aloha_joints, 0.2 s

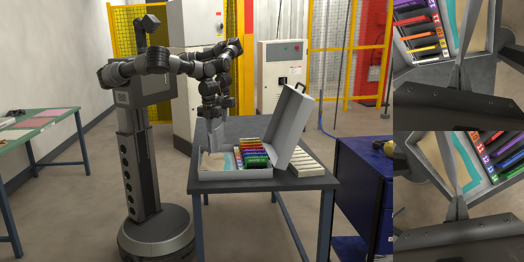R joints 105 4 -114 85 -69 17 68, 547 -58 211, -1 0 -100, 97 24 -1, 2. L joints 107 18 -113 106 -69 11 101, 498 136 210, 0 0 -100, -97 -24 0, 2. Torso joints 792. Base. Camera 1392 -1157 662, -62 73 -31, 77 63 -6
[1.863, 0.307, -1.974, 1.845, -1.202, 0.188, 1.756, 0.02, 1.838, 0.072, -1.988, 1.492, -1.197, 0.301, 1.179, 0.02, 0.792, 0.000, 0.000, 0.000]

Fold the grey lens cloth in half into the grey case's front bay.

[1.850, 0.290, -1.961, 1.806, -1.215, 0.193, 1.853, 0.01, 1.838, 0.029, -2.041, 1.355, -1.173, 0.352, 0.976, 0.01, 0.792, 0.000, 0.000, 0.000]
